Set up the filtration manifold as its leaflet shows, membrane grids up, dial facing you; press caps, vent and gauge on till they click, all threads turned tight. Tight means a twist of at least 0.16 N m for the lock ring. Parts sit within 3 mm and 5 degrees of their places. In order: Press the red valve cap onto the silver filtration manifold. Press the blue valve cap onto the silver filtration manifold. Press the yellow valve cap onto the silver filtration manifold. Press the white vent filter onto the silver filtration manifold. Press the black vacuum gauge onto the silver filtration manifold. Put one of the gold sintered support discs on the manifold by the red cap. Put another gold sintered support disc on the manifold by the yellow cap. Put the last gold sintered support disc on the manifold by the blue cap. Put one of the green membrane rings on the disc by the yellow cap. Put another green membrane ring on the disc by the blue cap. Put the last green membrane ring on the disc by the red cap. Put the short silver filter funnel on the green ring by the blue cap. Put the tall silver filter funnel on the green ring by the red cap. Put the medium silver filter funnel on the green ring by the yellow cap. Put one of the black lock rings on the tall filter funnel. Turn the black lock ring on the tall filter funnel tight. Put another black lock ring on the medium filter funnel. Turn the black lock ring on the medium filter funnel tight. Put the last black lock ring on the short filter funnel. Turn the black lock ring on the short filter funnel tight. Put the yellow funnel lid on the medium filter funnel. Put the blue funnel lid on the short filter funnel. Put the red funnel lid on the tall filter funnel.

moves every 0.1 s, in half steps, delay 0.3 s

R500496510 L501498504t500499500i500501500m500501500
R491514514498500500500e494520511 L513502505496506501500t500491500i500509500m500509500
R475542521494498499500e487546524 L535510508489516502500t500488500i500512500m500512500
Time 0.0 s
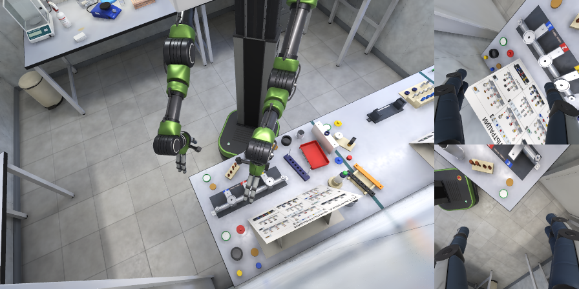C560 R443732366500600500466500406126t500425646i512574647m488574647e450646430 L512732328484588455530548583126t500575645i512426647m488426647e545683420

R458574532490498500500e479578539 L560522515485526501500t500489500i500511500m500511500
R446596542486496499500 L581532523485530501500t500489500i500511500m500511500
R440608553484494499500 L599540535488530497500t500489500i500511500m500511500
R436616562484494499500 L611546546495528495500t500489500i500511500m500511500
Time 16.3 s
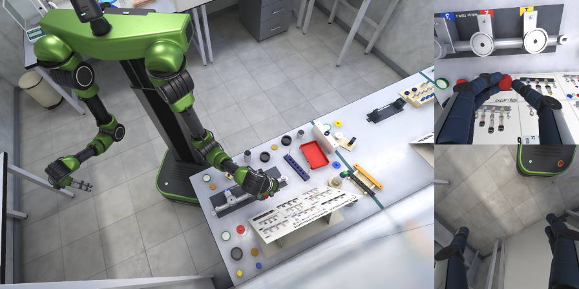C560 R288773346500600500600500494126t500425646i512574647m488574647e330756419 L528771330500600500596500528016t500517645i512484646m488483647e460752384

hold
hold
L487496512
L472490525500502500500
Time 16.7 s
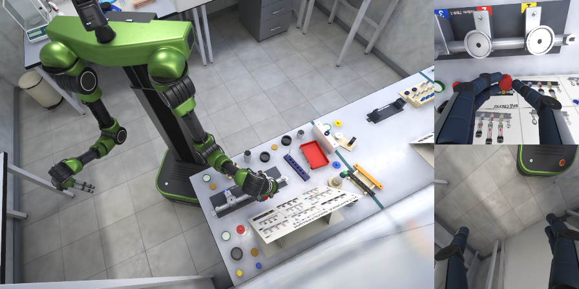C560 R288777346500600500600500494126t500425646i512574647m488574647e329762418 L528775330500600500596500528016t500517645i512485646m488484647e461758384

L454484543500506500500
L438482558500508500500
L423484572500508500500
L416492578500508500500
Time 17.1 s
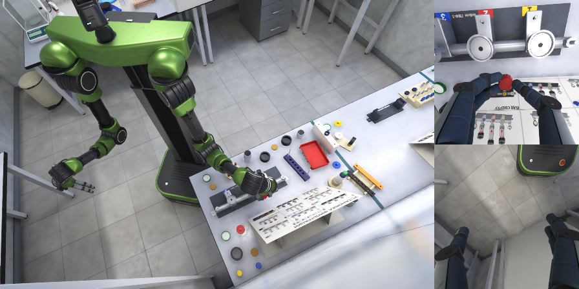C560 R288778346500600500600500494126t500425646i512574647m488574647e329762418 L526775332500600500596500527016t500517645i512485646m488484647e460758385

L418508577500510500500
L426526570500510500500
L444540553500510500500
L461548537502508500500
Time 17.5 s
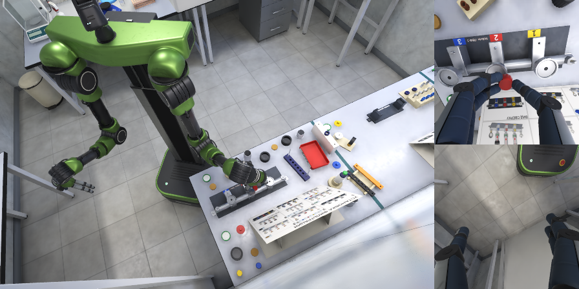C560 R288778346500600500600500494126t500425646i512574647m488574647e329762418 L515773342500600499597500523016t500517645i512485646m488484647e452761394

L479546520502506502500
L490538510502506502500
L497524505
L499512504500502500500
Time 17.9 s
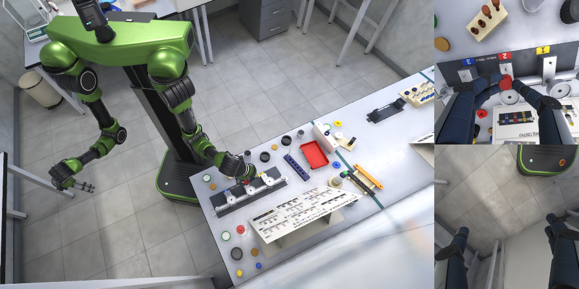C560 R288778346500600500600500494126t500425646i512574647m488574647e329762418 L506778350500600500598500518016t500517645i512485646m488484647e442763406

hold
hold
hold
R500500502 L503508505498500500500
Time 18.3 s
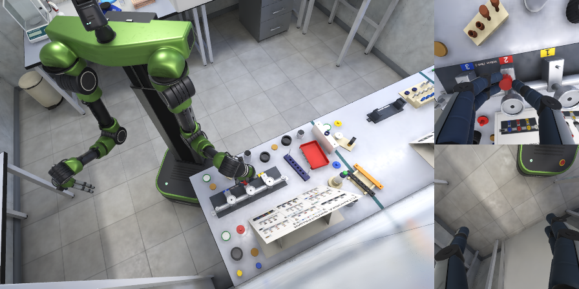C560 R288778346500600500600500494126t500425646i512574647m488574647e329762418 L506782351500600500599500516016t500517645i512485646m488484647e439763409

L505518507
L504526509
L503528507
L501524504
L500518502
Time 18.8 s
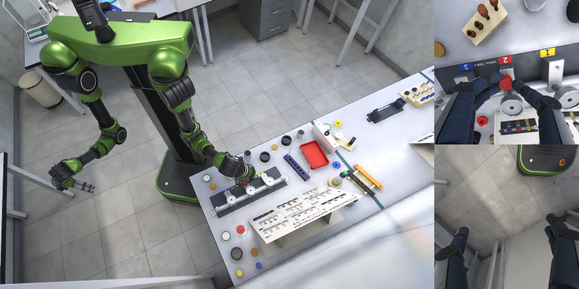C560 R288778346500600500600500494126t500425646i512574647m488574647e329762418 L506784351500600500599500516016t500517645i512485646m488484647e439763409

L500512502
hold
hold
hold
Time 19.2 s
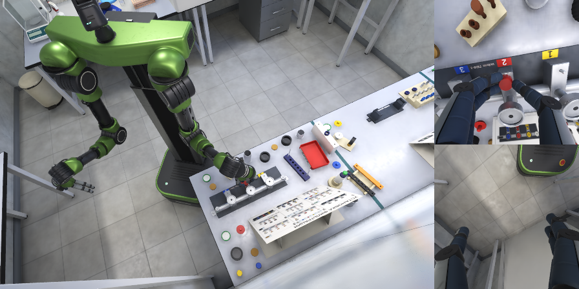C560 R288778346500600500600500494126t500425646i512574647m488574647e329762418 L506787352500600499599500516016t500517645i512485646m488484647e437763411

Lt500489496i500508497m500511496
Lt500478489i500516493m500519491
L500502502t500467481i500525488m500528486
L500504502t500467480i500525487m500529485
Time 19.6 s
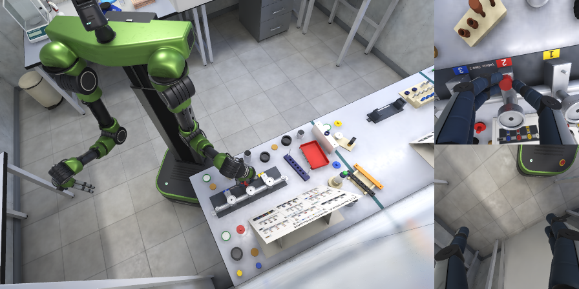C560 R288778346500600500600500494126t500425646i512574647m488574647e329762418 L506788352500600499599500516016t500517645i512485646m488484647e437763411

L499506504
L499510504
L499514504m500530485
L500516502i500524488
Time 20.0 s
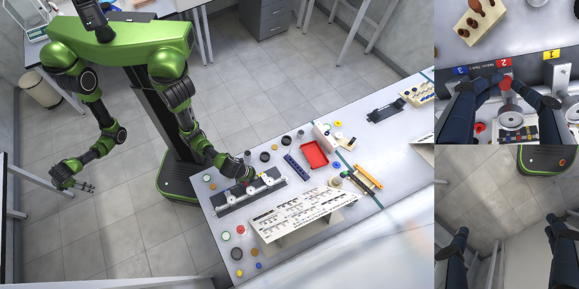C560 R288778346500600500600500494126t500425646i512574647m488574647e329762418 L507788352500600499599500516013t500515644i512487645m488484646e437763411

L500520502500500500500
L500524502
L500526502t500468481i500525488m500528487
L500530502
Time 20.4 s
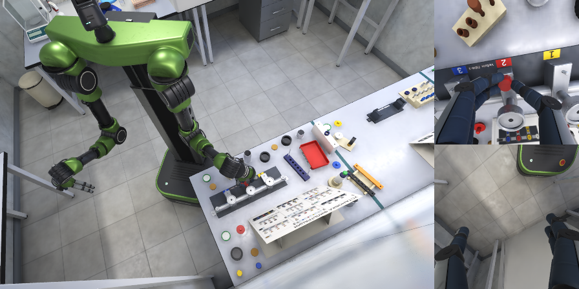C560 R288778346500600500600500494126t500425646i512574647m488574647e329762418 L507789352500600499599500516012t500515644i512487645m488484646e437763411

L500532502
L499536504
L499538504
hold
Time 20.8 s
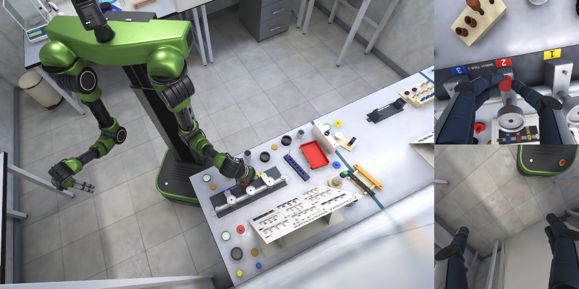C560 R288778346500600500600500494126t500425646i512574647m488574647e329762418 L507789352501600498599500516012t500515644i512488645m488485645e437763412

L504502499500500500500
hold
hold
hold
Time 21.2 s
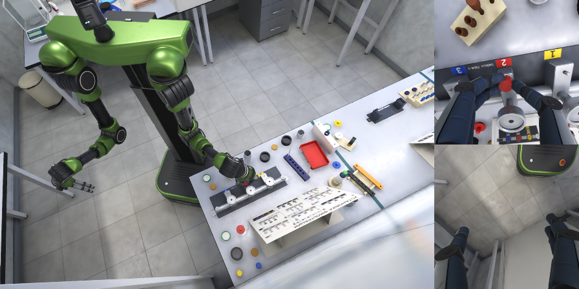C560 R287778347500600500600500494126t500425646i512574647m488574647e329762418 L507789352501600498599500516012t500516644i512488644m488485645e437762412

hold
hold
Lt500479490i500516493m500518493
L502504498t500496499i500503499m500503499
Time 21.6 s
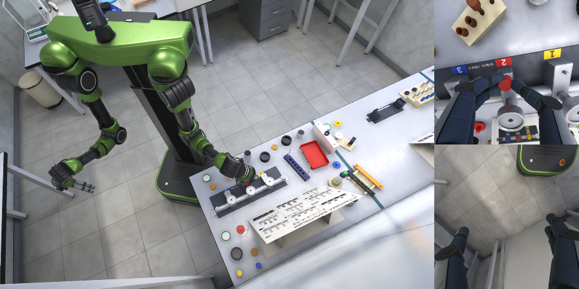C560 R288778346500600500600500494126t500425646i512574647m488574647e329762418 L507789352500600498599500516013t500515644i512487645m488484646e437763411

Lt500501500i500499500m500499500
Lt500502500i500498500m500498500
L502504500500500500500t500503500i500497500m500497500
Lt500506500i500492500m500494500
Lt500509500i500490501m500493500
L502500500t500506501i500490502
Li500495501m500497501
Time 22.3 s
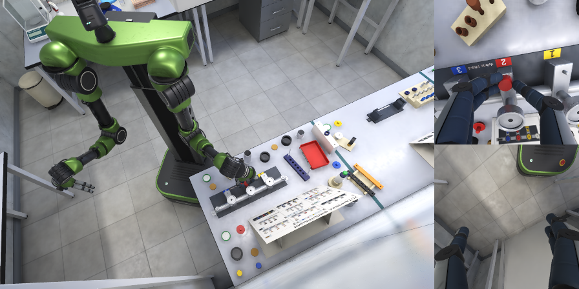C560 R288778346500600500600500494126t500425646i512574647m488574647e329762418 L507789352500600498599500516018t500518644i512485645m488482646e437763412

Li500499501
L496484499498498498500t500504500i500497500m500496500
L488456491499496494500t500504500m500496500
L475432482498494489500
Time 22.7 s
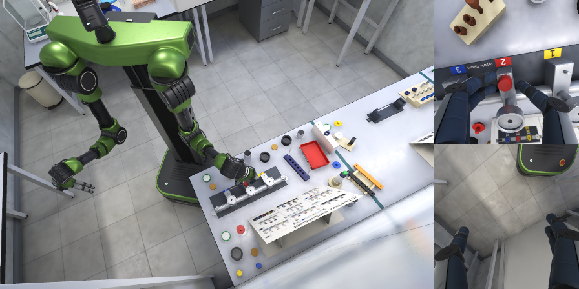C560 R288778346500600500600500494126t500425646i512574647m488574647e329762418 L507790351500600498599500516034t500526645i512474647m488475646e437763411

L463418472496494489500
L449424460493496492500i500499500
R500500502 L437436450493500496500
L426454437492506500500
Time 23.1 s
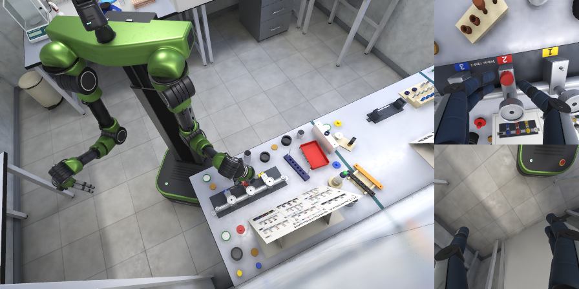C560 R288778346500600500600500494126t500425646i512574647m488574647e329762418 L506785350503600498598498518041t500529645i512472647m488472647e438763411

L415472427493510505500
L409490417494512507500
L407502407494514509500
L411512399494514509500
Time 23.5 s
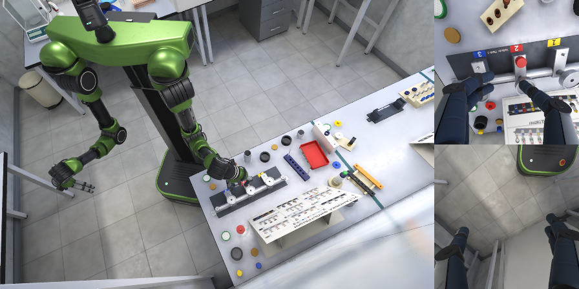C560 R288778346500600500600500494126t500425646i512574647m488574647e329762418 L497774343507600494598494519042t500530645i512471647m488471647e440763408

L417518390494514507500
L427520382494512507500
L438520376495510505500
L456520372
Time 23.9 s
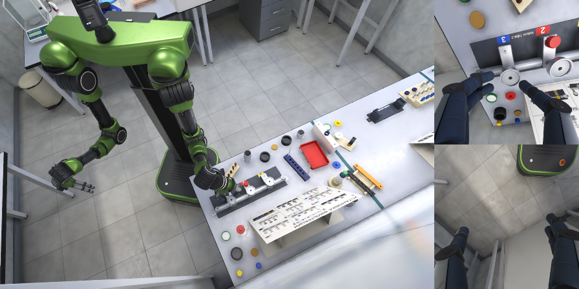C560 R288778346500600500600500494126t500425646i512574647m488574647e329762418 L483773329503600491599498512042t500530645i512471647m488471647e442763402

L477520370495502503500
L499518371494496501500
L523518372494494499500
L546518379495492497500
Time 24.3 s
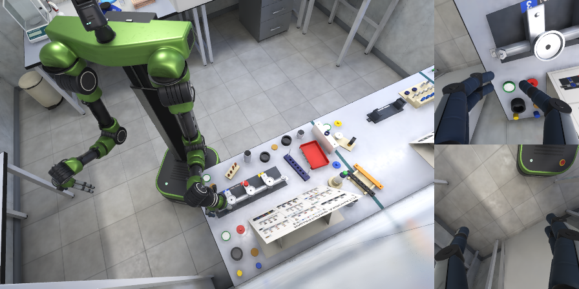C560 R288778346500600500600500494126t500425646i512574647m488574647e329762418 L473777310500599489600501506042t500530645i512471647m488471647e444761390

L570518384495490497500
L588516394495488497500
L602516403495488495500
L613516414495490495500
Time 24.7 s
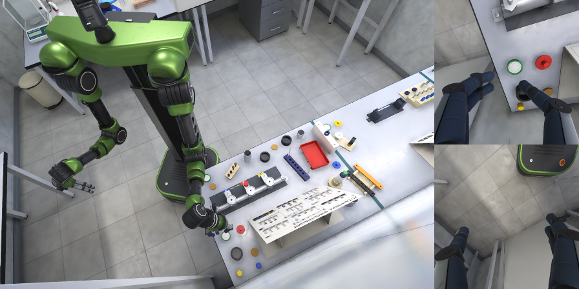C560 R288778346500600500600500494126t500425646i512574647m488574647e329762418 L474780290500599487600501509042t500530645i512471647m488471647e446757375

L619516423495490495500
L616516435495492495500
L612520444
L599524456498496498500
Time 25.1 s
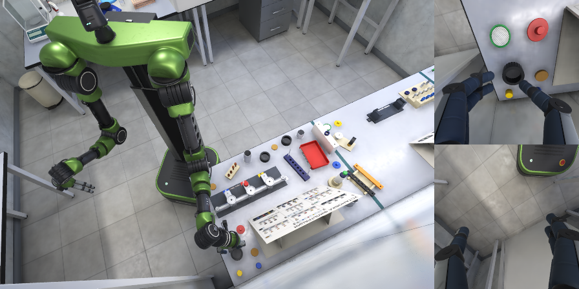C560 R288778346500600500600500494126t500425646i512574647m488574647e329762418 L488783273503599486599499514042t500530645i512471647m488471647e451750361

L586532463500498500500
L567538471502500502500
L550544476503504503500
L534540483503504503500
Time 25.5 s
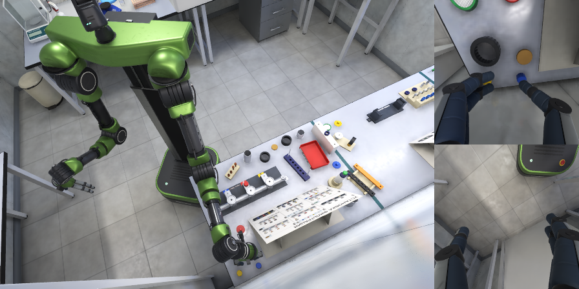C560 R288778346500600500600500494126t500425646i512574647m488574647e329762418 L506786263505599484598498518042t500530645i512471647m488471647e459742351

hold
hold
hold
hold
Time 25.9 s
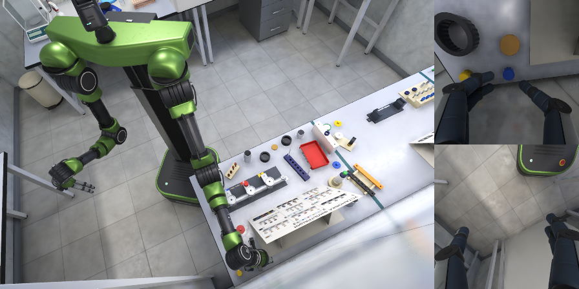C560 R288778346500600500600500494126t500425646i512574647m488574647e329762418 L515793259503599486599499517042t500530645i512471647m488471647e465735344

hold
L499512506500500502500t500497500i500504500m500504500
L500526508t500496500i500505500m500505500
L500532508t500496500i500505500m500505500
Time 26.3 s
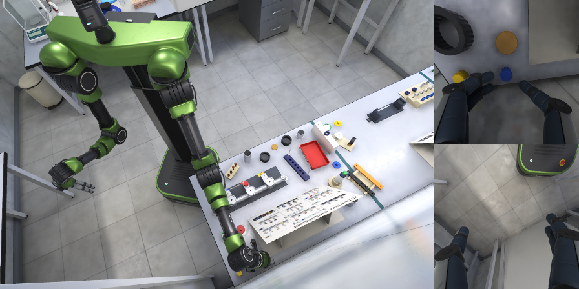C560 R288778346500600500600500494126t500425646i512574647m488574647e329762418 L516795258503599487599499516042t500530645i512471647m488471647e466734343

L501526506t500496500i500505500m500505500
L499514504498500500500t500496500i500505500m500505500
Lt500496500i500505500m500505500
Lt500496500i500505500m500505500
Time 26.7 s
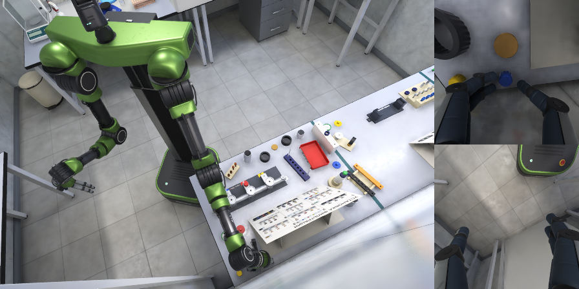C560 R288778346500600500600500494126t500425646i512574647m488574647e329762418 L516799259502599487599500516033t500526645i512476647m488476647e466734343

Lt500496500i500505500m500505500
Lt500496500i500505500m500505500
Lt500496500i500505500m500505500
Lt500501500i500505500m500505500
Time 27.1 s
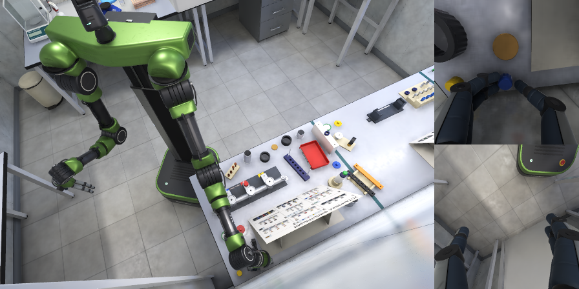C560 R288778346500600500600500494126t500425646i512574647m488574647e329762418 L516800259502599486599500517023t500521645i512481647m488481647e466734344

Lt500499499i500502499m500501499
L498496502t500495498i500503498m500503498
L493480505t500490497i500504498m500504498
L484458509i500505498m500505498
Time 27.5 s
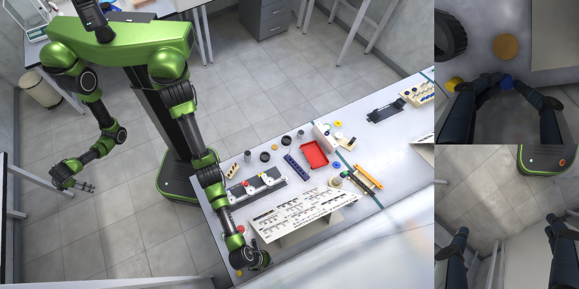C560 R288778346500600500600500494126t500425646i512574647m488574647e329762418 L516800259502599486599500516018t500520646i512485647m488485647e466734344

L457440519m500506498
L428434532i500506498
L398440548
L381448560
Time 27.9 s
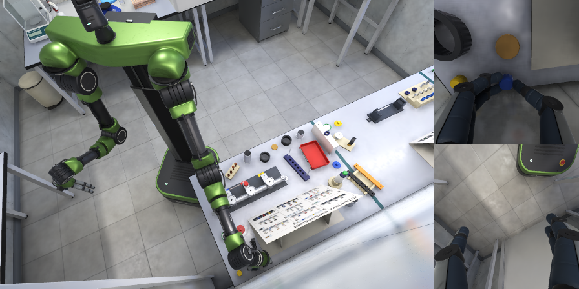C560 R288778346500600500600500494126t500425646i512574647m488574647e329762418 L515797259502599486599500517016t500518645i512485646m488485646e465735344

L376456574500500502500
L378460582
L386462594
L394462604
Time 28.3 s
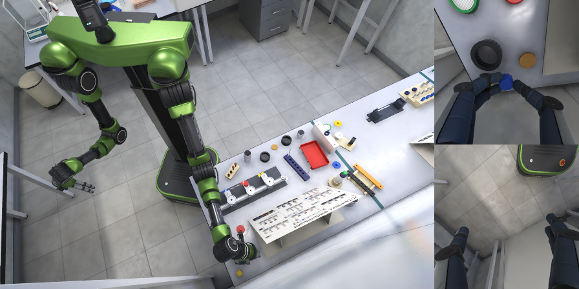C560 R288778346500600500600500494126t500425646i512574647m488574647e329762418 L500788266502599486599500516016t500518645i512485646m488485646e458743352

L409462618500500500500
L424462627
L442464637
L459464643
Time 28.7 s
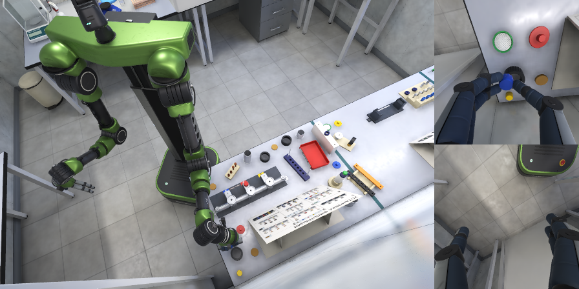C560 R288778346500600500600500494126t500425646i512574647m488574647e329762418 L483782280502599485599501517016t500518645i512485646m488485646e450752364

L481466647
L497468649
L513474650500500502500
L527482649
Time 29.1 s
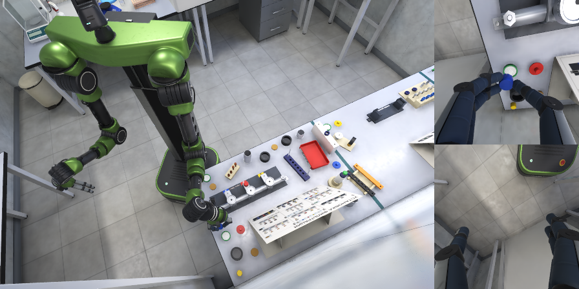C560 R288778346500600500600500494126t500425646i512574647m488574647e329762418 L474776301503599484599500517016t500518645i512485646m488485646e445759381

L537498641
L542514630
L537536604
L529550576
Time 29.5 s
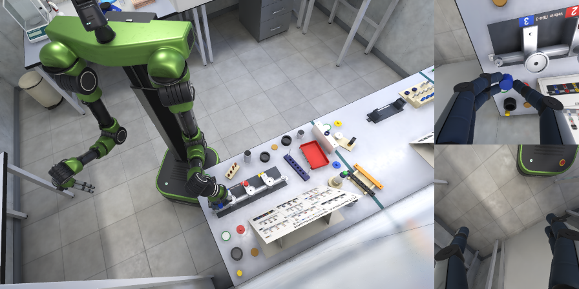C560 R288778346500600500600500494126t500425646i512574647m488574647e329762418 L476773323502599484599501517016t500518645i512485646m488485646e443763399

L517552547
L509546524
L504530511
hold
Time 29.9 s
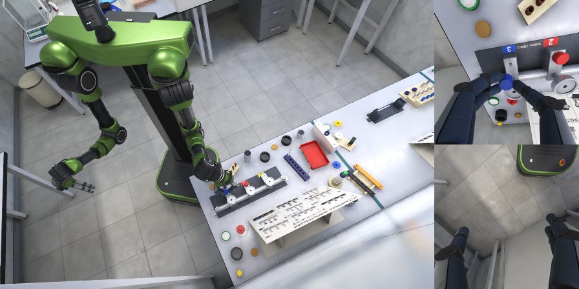C560 R288778346500600500600500494126t500425646i512574647m488574647e329762418 L482778339501599484599501516016t500518645i512485646m488485646e438762415

hold
hold
hold
hold
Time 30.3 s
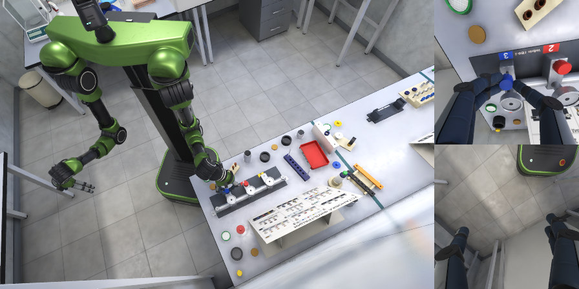C560 R288778346500600500600500494126t500425646i512574647m488574647e329762418 L482783341502599484599501517016t500518645i512485646m488485646e436762420

hold
L502500502
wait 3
L502508502502500502500
L504516501505500507500
L504524501
L504526501
L500524502
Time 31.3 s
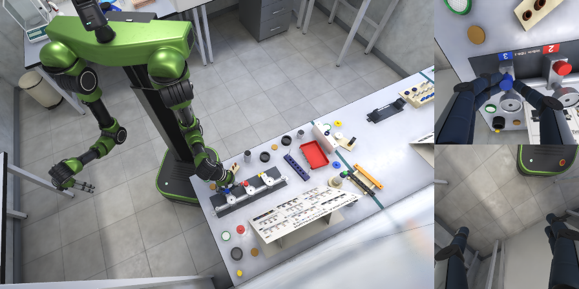C560 R288778346500600500600500494126t500425646i512574647m488574647e329762418 L482783341501599485599502517016t500518645i512485646m488485646e435762421

L500518502
L500510502
hold
hold
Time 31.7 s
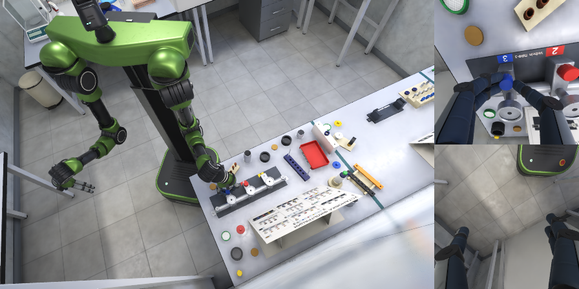C560 R288778346500600500600500494126t500425646i512574647m488574647e329762418 L483787341499599486599504517016t500518645i512485646m488485646e435762420

hold
hold
Lt500485494i500513495m500513495
L500500502t500474486i500522490m500522490
L500504502t500468481i500527486m500528486
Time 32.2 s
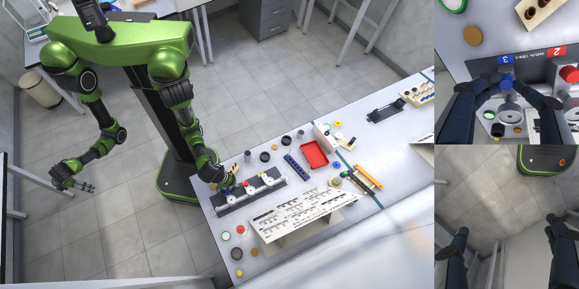C560 R288778346500600500600500494126t500425646i512574647m488574647e329762418 L483788341498599486599504517016t500518645i512485646m488485646e435762420

L500506502i500527486
L500508502t500470483i500528486
L500510502m500529485
L500514502
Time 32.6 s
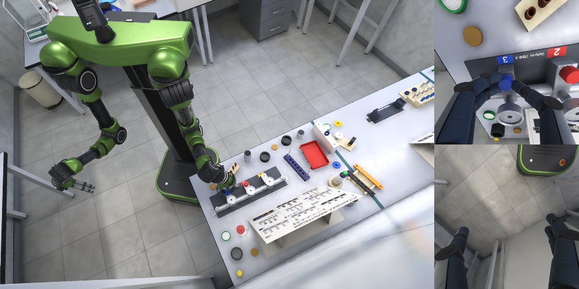C560 R288778346500600500600500494126t500425646i512574647m488574647e329762418 L483789341499599486599504517013t500515643i512485646m488485646e435762421

L500518502
L500520502
L500524502
L500526502t500470482i500527486m500527486
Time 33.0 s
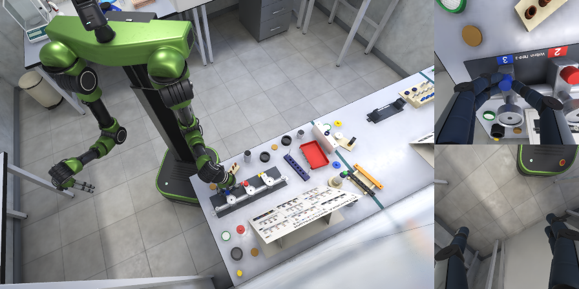C560 R288778346500600500600500494126t500425646i512574647m488574647e329762418 L483789341499599486599504517013t500515643i512486646m488485646e435761421

L500530502
L500532502
L500534502
L500536502
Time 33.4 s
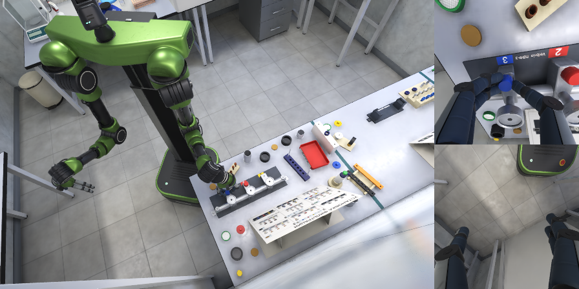C560 R288778346500600500600500494126t500425646i512574647m488574647e329762418 L483790341499599485599503517013t500516643i512486646m488485645e435761421

hold
L502502500502500500500
hold
hold
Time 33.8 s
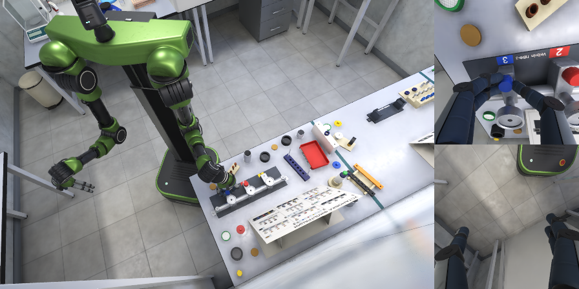C560 R288778347500600500600500494126t500425646i512574647m488574647e329762418 L483790341499599485599504517013t500516642i512486645m488486645e435761421

hold
hold
hold
L499504504502498500500t500482492i500516494m500516494
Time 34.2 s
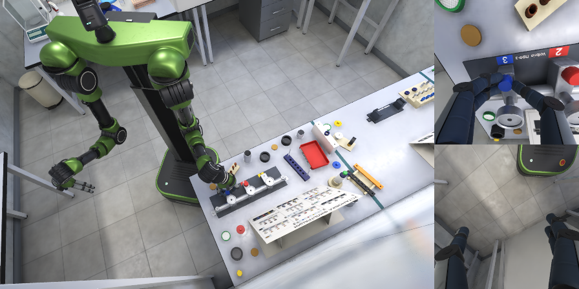C560 R288778346500600500600500494126t500425646i512574647m488574647e329762418 L483790341499599486599504516013t500516642i512486645m488485645e435762421

L499502504t500498500i500502500m500502500
Lt500501500i500499500m500499500
Lt500502500i500497500m500498500
Lt500503500i500497500m500497500
Li500497500m500497500
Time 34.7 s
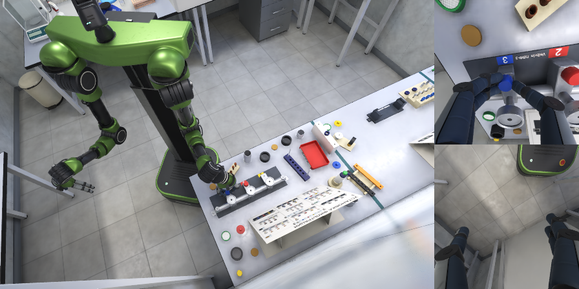C560 R288778346500600500600500494126t500425646i512574647m488574647e329762418 L483790341499599486598504517015t500516642i512485645m488485645e435762421

Lt500502500
Lt500500499i500498500
L500496500t500501500i500494500m500496500
L500480500t500506502i500488501m500492501
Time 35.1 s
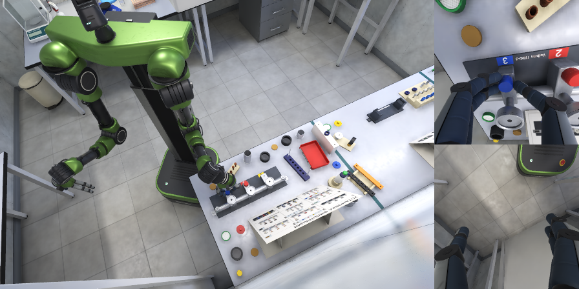C560 R288778346500600500600500494126t500425646i512574647m488574647e329762418 L483790341499599486598504517022t500520643i512482645m488481646e435762421

L500460498t500508503m500492501
L503434488500502500500t500508502i500494501
L504418472t500505501
L509422440502504498500m500498500
L513436409
